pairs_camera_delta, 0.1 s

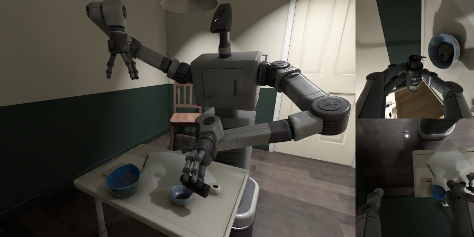R -235 -178 741, 1 96 27, 87 13 -48, 126, tips 0 -75 146, 12 74 147, -12 74 147. L 42 177 496, -36 60 -71, 28 80 54, 27, tips 0 21 145, 12 -23 147, -12 -23 147. Camera 380, -1 -96 -27

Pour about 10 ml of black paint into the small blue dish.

R: position x=+0 y=+0 z=+0 rotation rx=+0.0 ry=+0.0 rz=+0.1 | L: position x=+0 y=-2 z=-1 rotation rx=-1.4 ry=+0.4 rz=-1.6 grip=-15 thumb thumb_x=+0 thumb_y=-11 thumb_z=-4 index index_x=+0 index_y=+10 index_z=-3 middle middle_x=+0 middle_y=+10 middle_z=-3
